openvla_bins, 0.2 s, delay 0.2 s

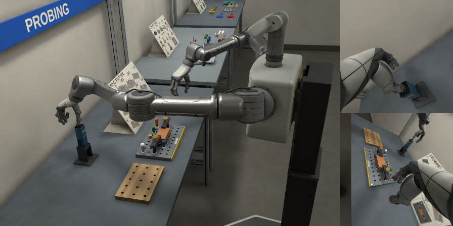R 61 -113 1862, 5 87 48, -84 30 -46, 49, tips 13 18 134, 26 83 136, 7 84 135, -11 44 71. L -460 40 1604, 5 87 48, 95 10 -28, 59, tips 13 -14 134, 26 -89 135, 7 -89 136, -11 -44 71. Base. Camera 1000, -5 -87 -48

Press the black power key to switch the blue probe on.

128 128 128 128 128 128 120 128 128 128 128 128 128 128 128 128 128 128 128 128 125 126 128 128 128 147 128 129 128 128 128 128 128 128 128 128 128 128 128 128 128
